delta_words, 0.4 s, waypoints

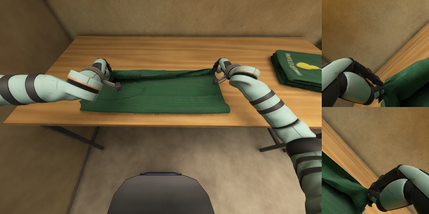R 289 378 468, 0 86 51, 0 -51 86, 0, tips 18 43 100, 18 50 106, 6 43 103. L -225 316 372, -9 86 50, 15 51 -85, 0, tips 15 -39 102, 18 -51 107, 3 -39 102. Base. Head 0 42. Camera 427, 0 85 53, 100 0 0

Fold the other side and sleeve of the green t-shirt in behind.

R down 8 near 8 tipaway 3t501525481i497470483m498491494 L down 40 near 32 tipaway 3 ccw 4 tipleft 1t504468477i498532482m501506496 B500500500 E500500
